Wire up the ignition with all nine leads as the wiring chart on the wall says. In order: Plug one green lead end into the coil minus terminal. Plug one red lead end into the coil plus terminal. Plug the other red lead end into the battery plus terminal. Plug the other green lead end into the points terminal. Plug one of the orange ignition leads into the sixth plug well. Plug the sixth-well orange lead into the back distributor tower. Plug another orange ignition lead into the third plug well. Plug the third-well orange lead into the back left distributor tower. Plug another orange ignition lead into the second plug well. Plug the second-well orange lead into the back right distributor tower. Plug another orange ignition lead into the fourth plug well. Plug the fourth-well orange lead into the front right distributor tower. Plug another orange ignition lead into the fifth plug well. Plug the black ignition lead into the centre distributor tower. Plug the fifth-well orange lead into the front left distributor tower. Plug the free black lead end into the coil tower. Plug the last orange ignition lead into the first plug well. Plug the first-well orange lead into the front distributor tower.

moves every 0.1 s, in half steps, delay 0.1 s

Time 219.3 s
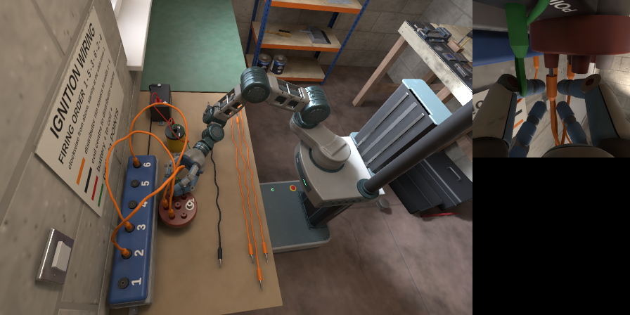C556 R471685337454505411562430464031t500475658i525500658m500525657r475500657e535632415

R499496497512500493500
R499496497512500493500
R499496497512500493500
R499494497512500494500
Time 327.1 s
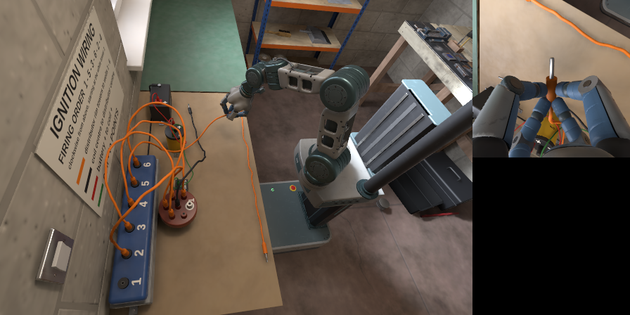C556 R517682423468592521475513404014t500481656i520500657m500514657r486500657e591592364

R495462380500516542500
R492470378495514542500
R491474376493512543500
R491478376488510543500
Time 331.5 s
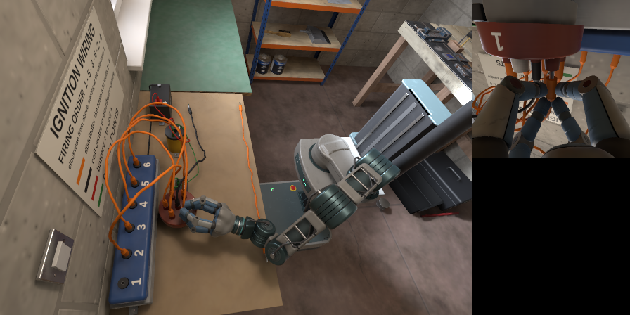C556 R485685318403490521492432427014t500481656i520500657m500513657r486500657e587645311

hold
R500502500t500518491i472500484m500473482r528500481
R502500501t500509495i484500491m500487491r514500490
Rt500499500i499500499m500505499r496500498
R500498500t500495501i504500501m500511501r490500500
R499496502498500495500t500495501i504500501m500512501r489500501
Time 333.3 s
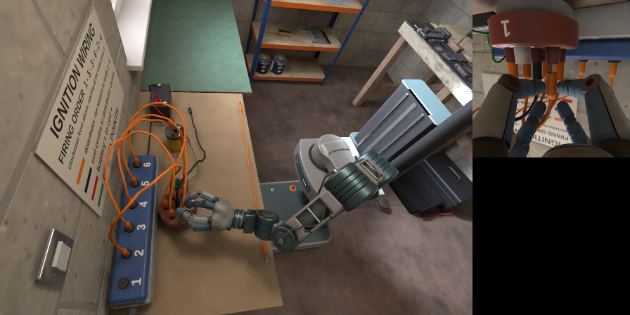C556 R484683318404518521473431433031t500475658i524500657m500525657r475500657e590622317

R497494501497500488500
R499498502498500490500
hold
hold
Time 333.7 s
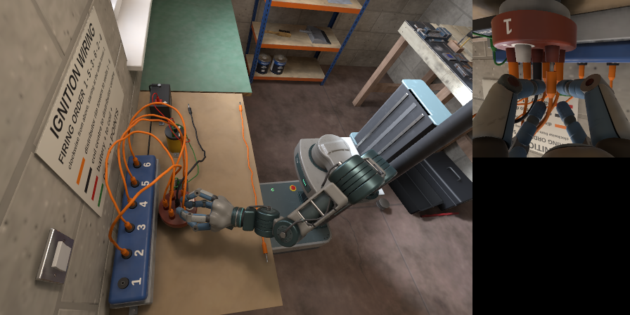C556 R484683318406526521467432435031t500475658i524500657m500525657r475500657e591618319

hold
hold
Rt500506500i495500500m500496500r505500500
hold
Rt500506500i495500500m500496500r505500500
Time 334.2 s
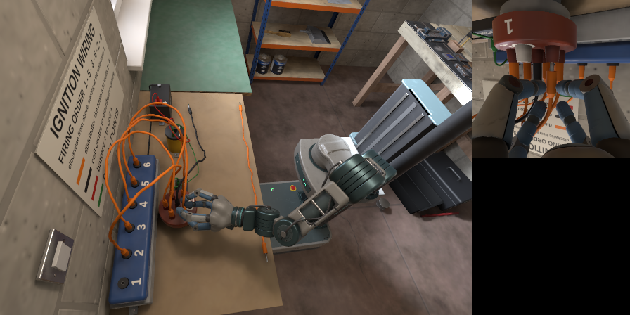C556 R484683318406526521467432435025t500479658i522500658m500523657r478500657e591618319

Rt500500499i500500499m500496500r505500500
Rm500496500r505500500
Ri500500499m500496500r505500500
Rm500496501r505500500
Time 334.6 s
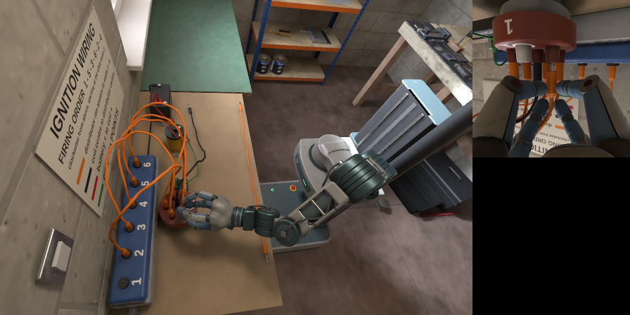C556 R484683318406526521467432435021t500478657i523500658m500518657r483500658e591618319

Rm500496500r506500500
Rm500494500r507500499
Rm500493499r506500499
Rm500492499r503500498
Rt500505498i491500496m500489494r513500493
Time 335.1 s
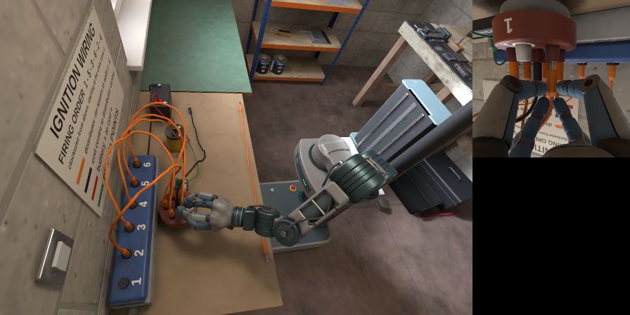C556 R484682318406526521467432435019t500478657i523500658m500516659r484500660e591618319

Rt500516492i475500487m500473483r529500482
Rt500525485i463500475m500461469r542500468
R498504499t500524485i464500475m500461469r542500468
R497510501t500519489i470500481m500466475r537500474
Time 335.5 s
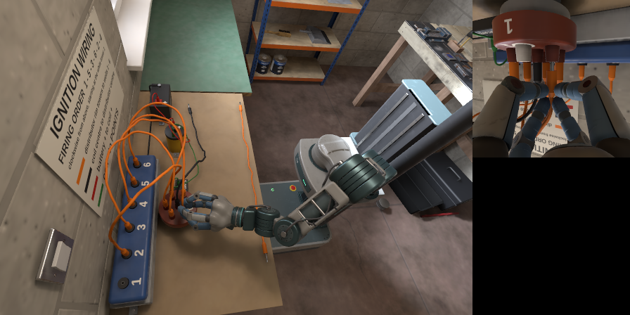C556 R484683318406526521467432435011t500483655i518500655m500513658r487500658e591618319

R499516502499500497500t500515492i475500485m500471480r532500479
R499522502t500511495i481500490m500476485r526500484
R497528501500500496500t500508497i486500493m500482489r521500488
R497532501t500504499i492500497m500488493r515500493
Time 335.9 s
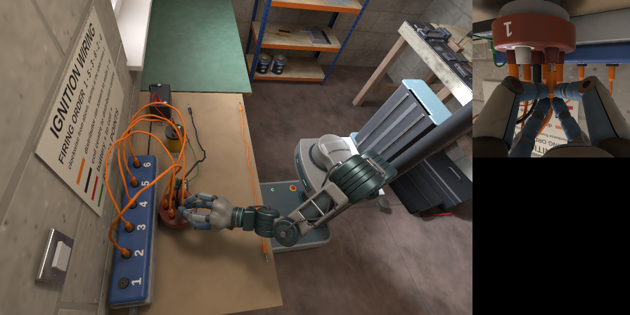C556 R484683318406526520467431435011t500483655i518500656m500513658r486500658e590619318

R496536503t500501500i496500499m500492496r511500495
R498532504
R496532503
Rm500490495
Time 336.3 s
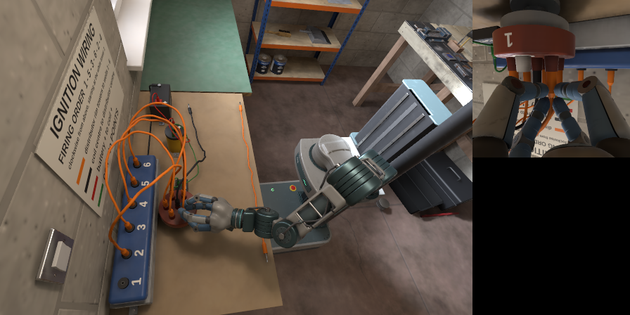C556 R484686318405526520468431435014t500482656i519500656m500515658r485500659e589621318

hold
Ri496500498
hold
R496526503m500490495
R499514502t500499500i499500499m500495496r506500496
R500502500t500495501i504500501m500504498r496500498
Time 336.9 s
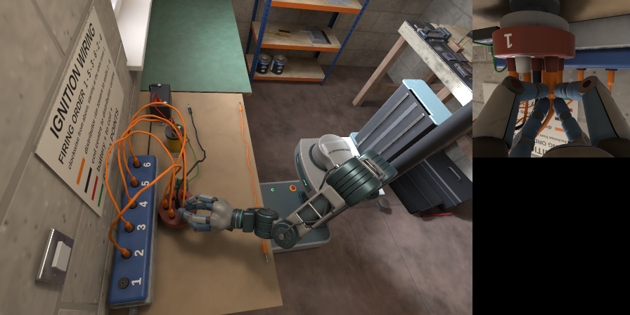C556 R484686318406526520467432435015t500482656i519500656m500516658r485500659e589621318

R500500500t500492501i507500501m500510499r489500498
Rt500492502i507500502m500510500r489500499
Ri506500502
R504496500t500499500i502500500m500503500
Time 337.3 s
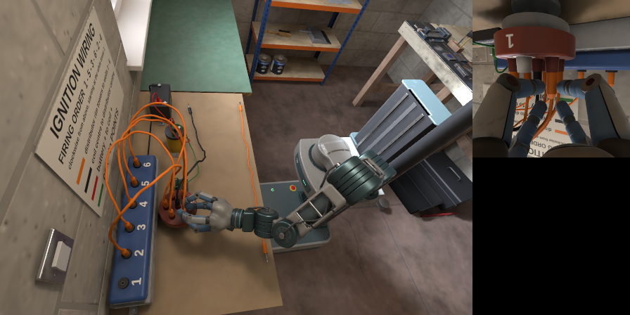C556 R484686318406528521466432435033t500473658i526500658m500526658r474500657e590620318

R528490493r499500500
R554484493501500498500
R574474513508498493500
R576468545517494484500
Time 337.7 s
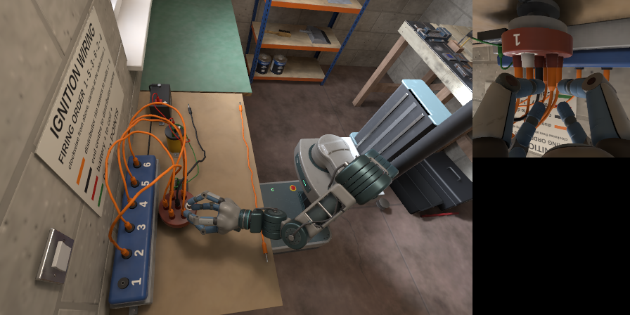C556 R494683318407529520465434433034t500474657i526500657m500526657r473500657e597615319

R569464578526488473500
R561466600535484464500
R555468613537482460500
R550472617537478460500
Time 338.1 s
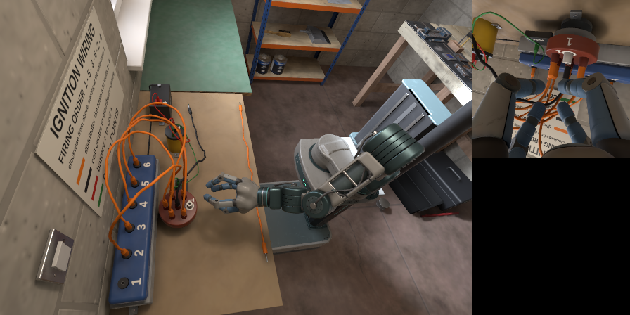C556 R507677336413545519461459417034t500474657i526500657m500526657r473500657e610597336

R547474620534476461500
R542476620532474462500
R537478622532472462500
R533480625531468464500
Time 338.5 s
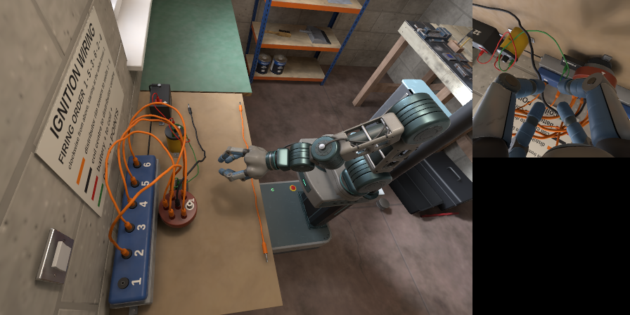C556 R517672361424563517470490405034t500474657i526500657m500526657r473500657e625590348

R526484626529466463500e503496504
R519488627527464462500
R514494629525462461500
R505500629525460461500
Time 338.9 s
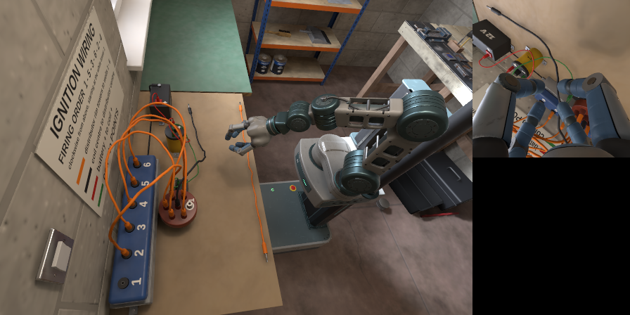C556 R522670387439578513496514401034t500474657i526500657m500526657r473500657e620590350

R496508624523458462500
R488512621520456463500
R479518617517454464500
R470524612515452465500
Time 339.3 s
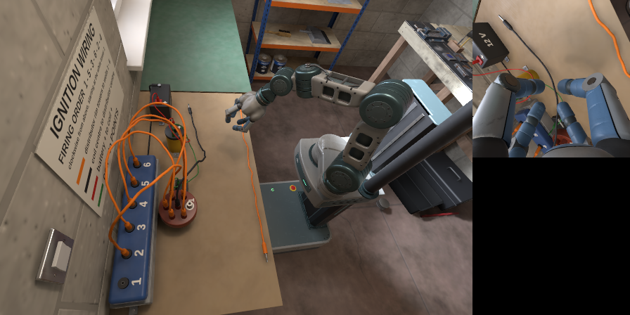C556 R520673412458590509532524408034t500474657i526500657m500526657r473500657e600592362

R460530607512452466500
R454534600508454469500
R457530575505464476500
R465524550503474484500
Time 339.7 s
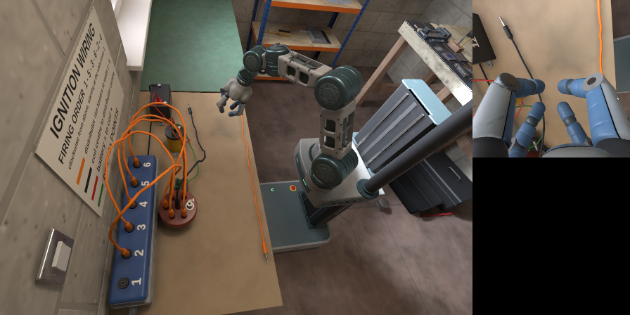C556 R512679431477597504564518425034t500474657i526500657m500526657r473500657e578600381

R471518533503480488500
R471518533503482490500e460552536
R470518534503484490500e466590539
R467524535502480487500e457622548
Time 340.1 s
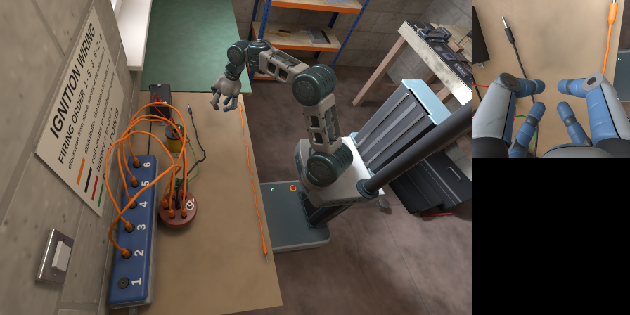C556 R507683439486599503575513435034t500474657i526500657m500526657r473500657e569611389

R455532538501476485500e436624556
R443540544499472484500e420608564
R433546548498474486500e412592573
R420554550499480488500e404582580
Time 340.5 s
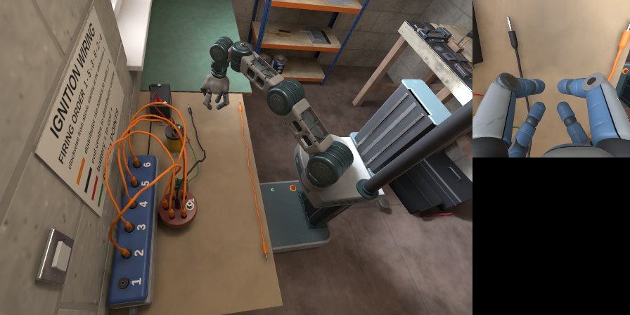C556 R496691447497600501586503450034t500474657i526500657m500526657r473500657e553633402

R408564549499486493500e406574584
R405568541e419570581
R415562530e436562569
R431550518e453552553
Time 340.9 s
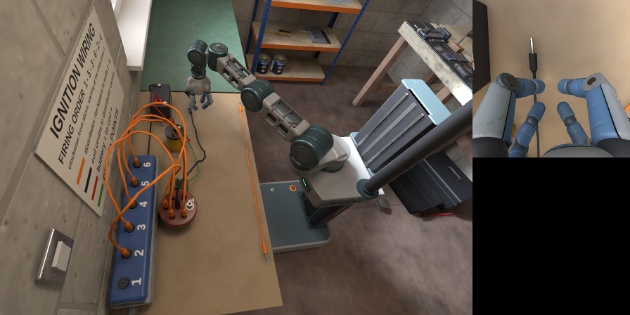C556 R478704455502600500589499455034t500474657i526500657m500526657r473500657e536648418

R451536510e469538536
R476516504
hold
hold
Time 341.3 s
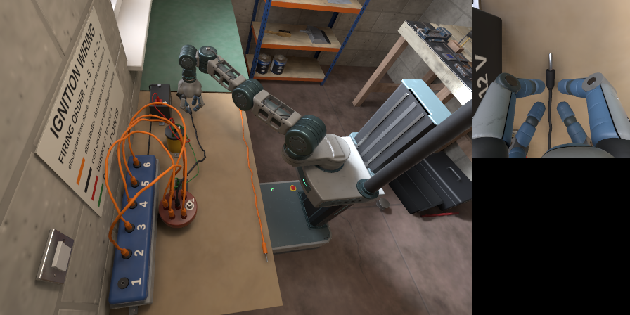C556 R472709456501600500589500455034t500474657i526500657m500526657r473500657e532653423

hold
hold
hold
R499500497
hold
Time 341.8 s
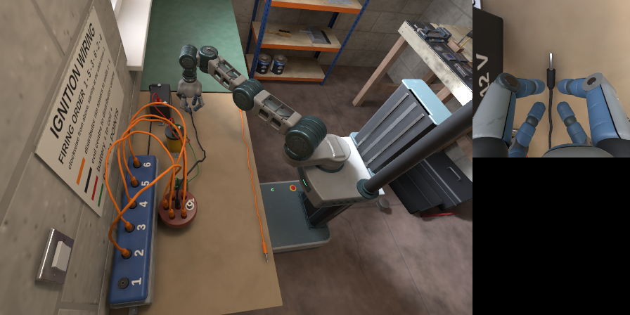C556 R472709456500600500589500455034t500474657i526500657m500526657r473500657e532653423

hold
hold
R503520499
R504538500500502500500
R504542500
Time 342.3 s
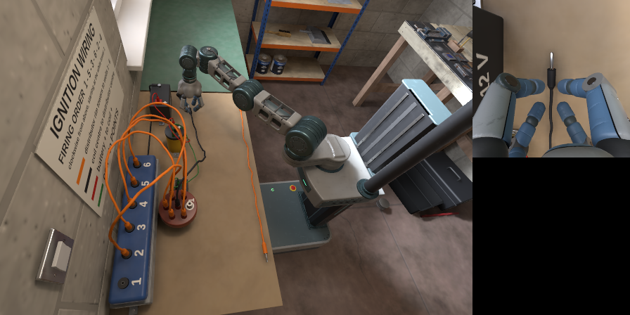C556 R472712456500600500589500455034t500474657i526500657m500526657r473500657e532657422

R500534500
R496526498e499528484
R498520499e499518464
R503510499e500508471
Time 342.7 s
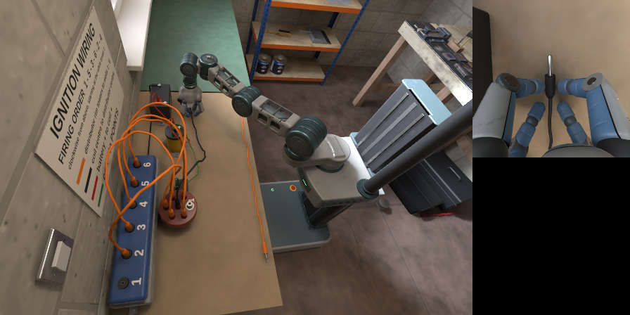C556 R472718456500600500589500454034t500474657i526500657m500526657r473500657e532662420

Re501506485
hold
R500502500
Rr501500500
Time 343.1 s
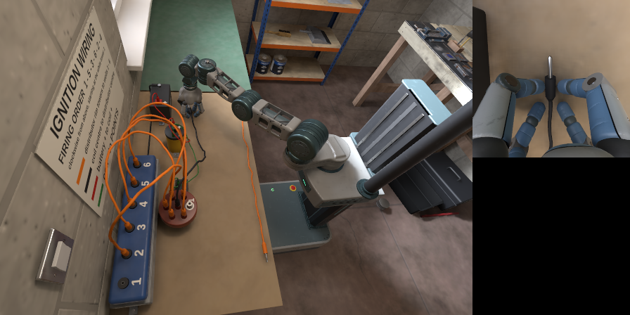C556 R473719456500600500589500454033t500474657i526500657m500526657r473500657e532662418

hold
Rt500504500i496500500m500496500r504500500
hold
Rt500504500r504500500
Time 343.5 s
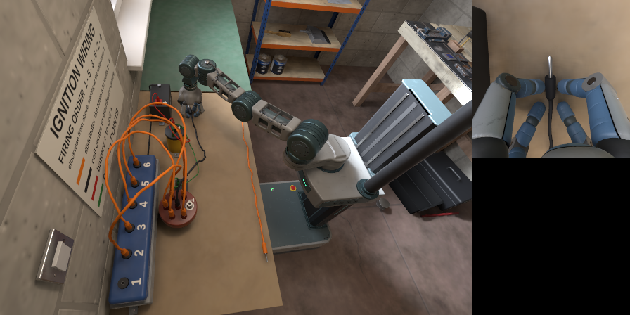C556 R472719456500600500589500454030t500476657i525500657m500525657r475500657e532662417

Ri496500500m500496500r504500500
Rt500499500i501500500m500496500r504500500
Rm500496500r504500500
Rm500496500r504500500
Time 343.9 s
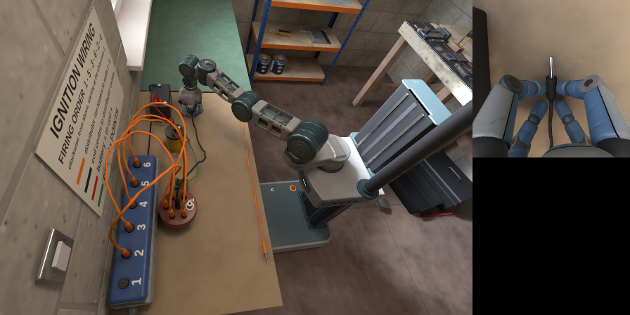C556 R472719456500600500589500454024t500477657i523500657m500520657r480500657e532663417

Rm500496500r504500500
Rm500496500r504500500
Rm500496500r504500500
Rm500496500r505500500
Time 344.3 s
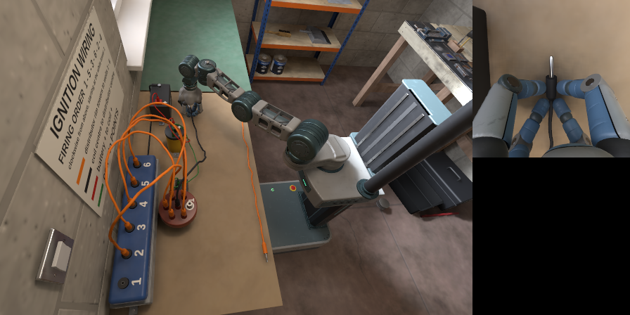C556 R473719456500600500589500454021t500476657i524500657m500516657r483500657e532663417

Rm500495500r505500500
Rm500494499r506500499
Rm500493499r507500499
Rm500492499r508500499
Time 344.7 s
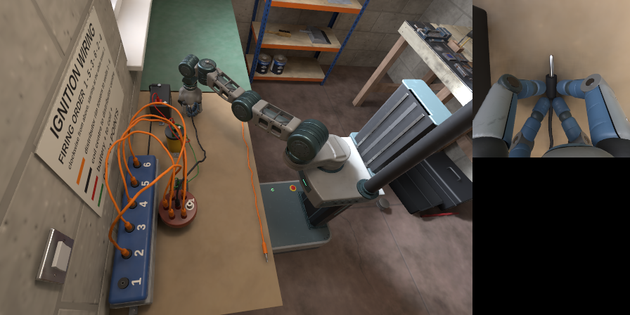C556 R473719456500600500589500454020t500476657i524500657m500515659r485500659e532662417

Rr508500498
Rt500504499i494500498m500490495r510500495
Rt500512495i482500492m500477486r523500486
Rt500519490i471500484m500467477r534500477
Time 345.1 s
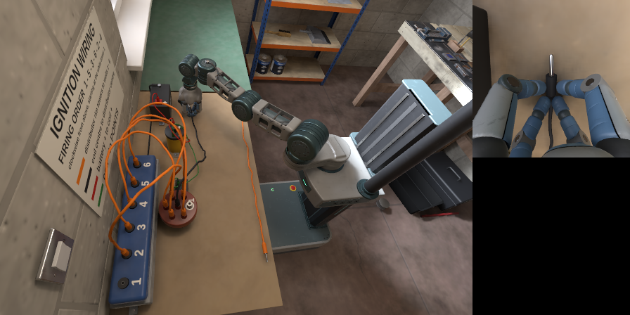C556 R473718456500600500589500454017t500478657i522500656m500514660r486500660e532662417

Rt500519489i471500482m500464474r536500474
Rt500516492i475500485m500467477r533500477
Rt500511495i481500490m500472482r528500482
R501490503t500507497i487500494m500478487r522500487
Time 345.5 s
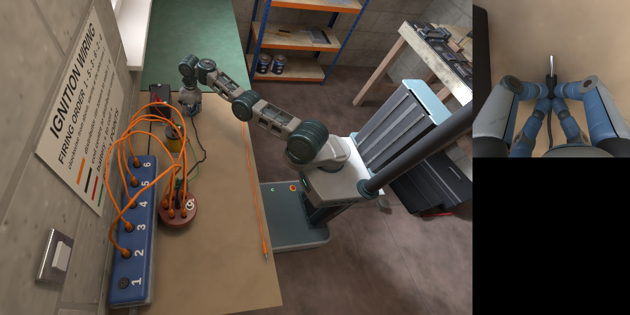C556 R472718456500600500589500455013t500481655i519500655m500513659r487500659e532662417

R501462503502502501500t500504499i492500497m500484491r517500491
R501434498499512511500t500501500i497500499m500488494r512500494
R503420493496526522500e541380489
R510418489491538533500i495500498
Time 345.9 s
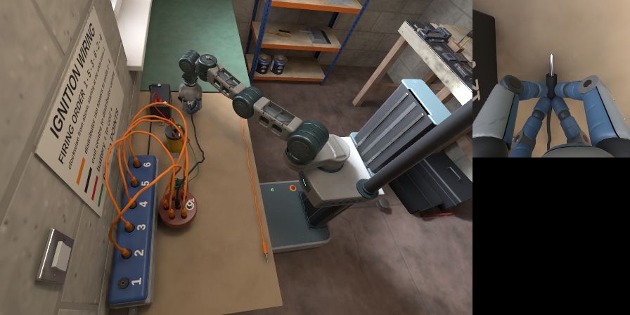C556 R472710456495600500586504449015t500480656i520500656m500514659r486500659e536647416

R510422489486544538500i495500498
R509422486484544539500
R508422484482542538500
R507430481477540538500
